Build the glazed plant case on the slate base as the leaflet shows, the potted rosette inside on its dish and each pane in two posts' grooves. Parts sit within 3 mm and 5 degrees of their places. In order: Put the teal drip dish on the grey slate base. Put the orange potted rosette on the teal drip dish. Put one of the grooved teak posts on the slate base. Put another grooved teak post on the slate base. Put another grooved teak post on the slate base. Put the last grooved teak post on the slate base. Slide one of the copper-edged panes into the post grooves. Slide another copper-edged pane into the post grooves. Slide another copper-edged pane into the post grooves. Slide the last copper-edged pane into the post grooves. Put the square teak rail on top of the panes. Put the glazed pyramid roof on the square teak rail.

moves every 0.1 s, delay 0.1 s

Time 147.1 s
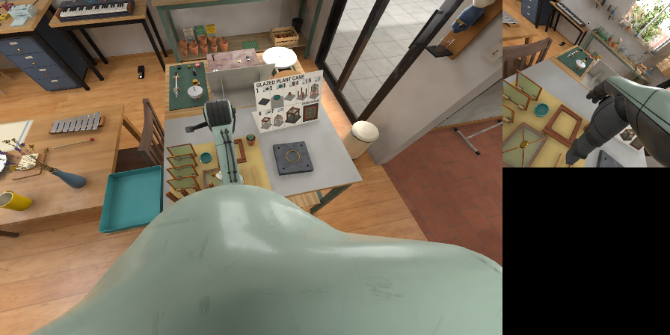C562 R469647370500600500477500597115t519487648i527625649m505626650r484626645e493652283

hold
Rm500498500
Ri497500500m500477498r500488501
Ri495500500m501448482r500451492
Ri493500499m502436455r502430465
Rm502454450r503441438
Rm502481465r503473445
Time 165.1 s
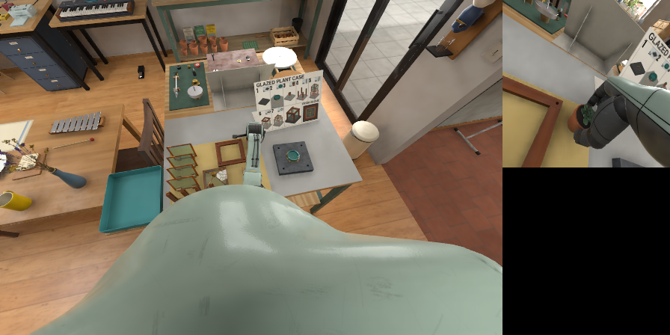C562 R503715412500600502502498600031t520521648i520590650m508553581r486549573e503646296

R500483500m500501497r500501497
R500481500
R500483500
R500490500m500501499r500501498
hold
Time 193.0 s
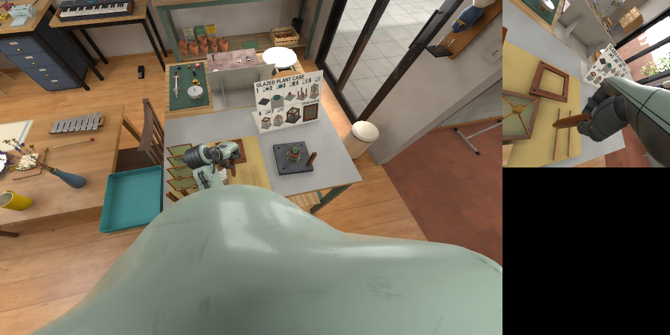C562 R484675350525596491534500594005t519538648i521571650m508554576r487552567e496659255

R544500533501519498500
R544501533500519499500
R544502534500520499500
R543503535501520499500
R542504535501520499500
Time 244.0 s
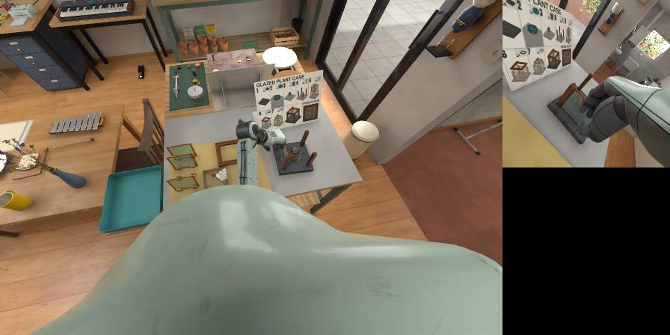C562 R527684375507600504589492544020t519536648i531576650m508576650r487548580e500655273

R455503484500484501500
R455503484500484502500
R455503484499485502500
R455503485499485501500
R455503485499484501500
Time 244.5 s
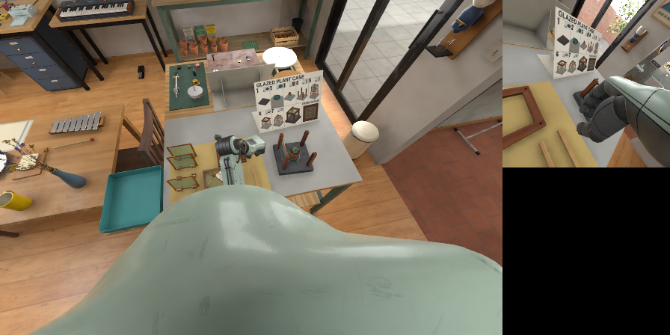C562 R502685367504600505572493569020t519536648i531576650m508576650r487548580e497658260

R455502485499484501500
R454502484499484501500
R454502484499485501500
R455502485499485501500
R454501486499484501500
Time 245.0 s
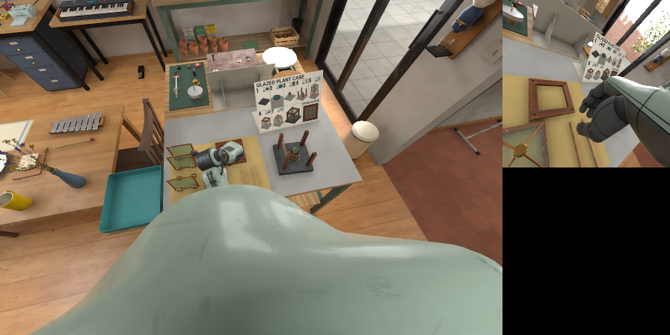C562 R478686358503600505549494587020t519536648i531576650m508576650r487548580e497659252

R454501485499484501500
R454501485499485501500
R454501485498485501500
R454501485498484501500
R454501485499484501500
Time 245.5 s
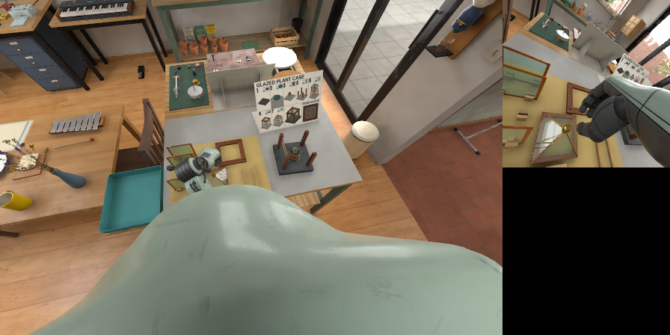C562 R452687350502600504522496597020t519536648i531576650m508576650r487548580e496659251

R454500486499485501500
R454500486499485501500
R455501487499485501500
R458502488499485501500
R467504490499488501500
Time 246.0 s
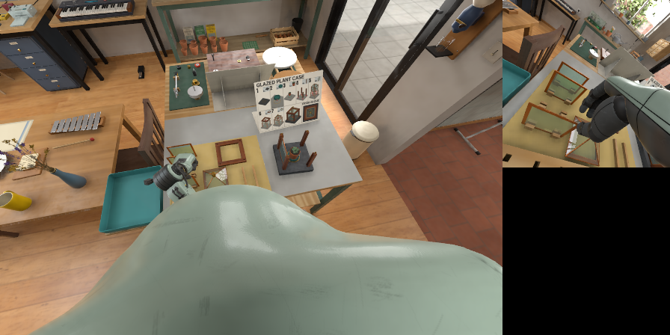C562 R425687341500600503491497600020t519536648i531576650m508576650r487548580e491658254

R477505493499491501500
R488504496
hold
hold
hold
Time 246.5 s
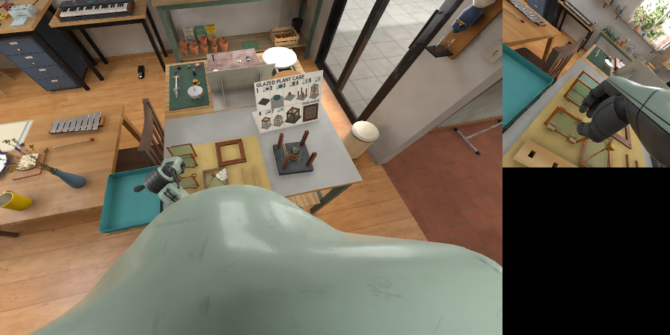C562 R417689338500600502480498598020t519536648i531576650m508576650r487548580e489658255

R500508500
R499516500500499500500
R500520500
R500519500
R501517500
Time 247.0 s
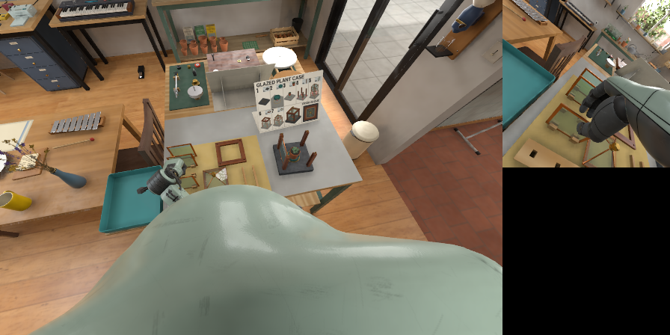C562 R417694339500600502479498598020t519536648i531576650m508576650r487548580e490658254

R501512500
R500506500
hold
R500500500
Rt500501500i500498500m500498500
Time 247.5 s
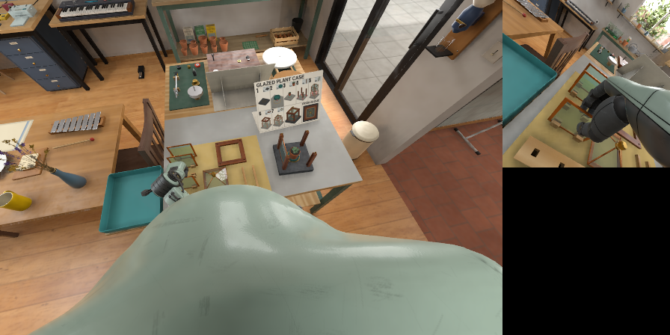C562 R417700339499600502479498598020t519536648i531576650m508576650r487548580e491659253

Rt500504500i500495500m500495500
hold
Rt500504500i500495500m500495500
Rt500504500i500495500m500495500
Ri500495500m500495500
Rt500504500i500495500m500495500
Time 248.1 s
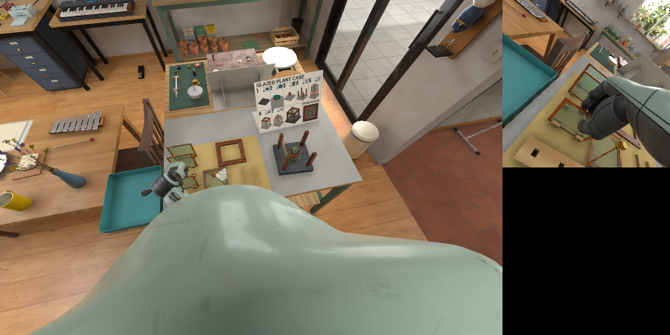C562 R417700339499600502479498598008t519541648i531569650m508569650r487548580e491659253

Rt500504500i500494500m500495500
Rt500504500m500496500
Rt500502499i499498499m500498499
Rt501510496i498496497m500496497r500500498
Rt502518493i497493496m500493495r500500496
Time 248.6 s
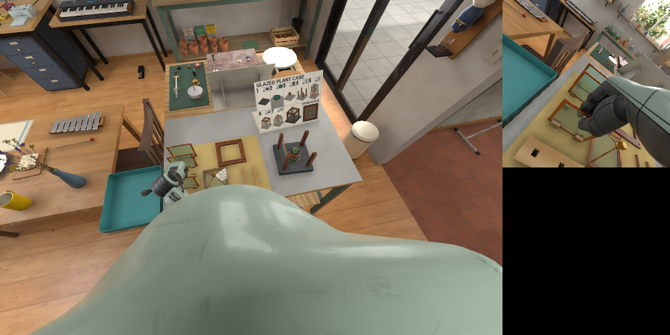C562 R417700339499600502479498598000t519544649i531563650m508564650r487548580e491659253

Rt502520493i498491497m499492496
Rt502518494i498491497m499492496r500500496
Rr500500497
R500496500r500500497
R500492500r500501497
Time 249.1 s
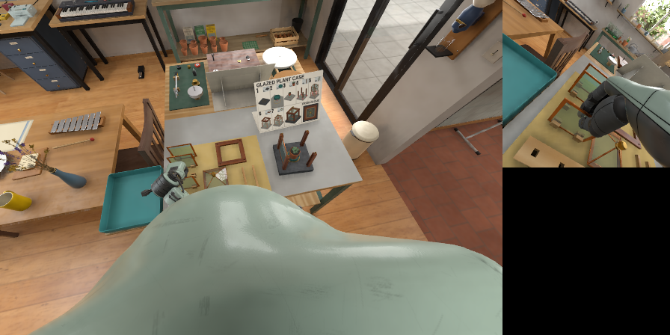C562 R417700339499600502479498598000t520547648i530563650m508563649r487548574e491659253

R500488500
R500485500r500501497
R500483500
R500485500r500501497
R500491500
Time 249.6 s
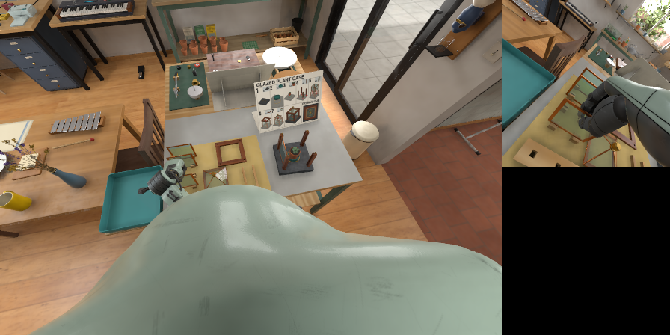C562 R417693339499600502479498598000t520547648i530563650m508563649r487550570e490658254

hold
Rr500502499
hold
R502498500
R512490499
R525481498501501500500
